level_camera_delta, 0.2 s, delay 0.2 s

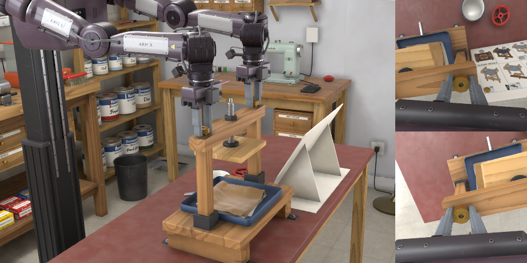R -1 387 1244, 0 100 0, 64 0 77, 29. L 160 388 1514, 0 100 0, 72 0 70, 29. Base. Camera 1476, -1 30 95, 100 4 0

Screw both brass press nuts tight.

R501500501500574499512 L501500499499574500512 B500500500
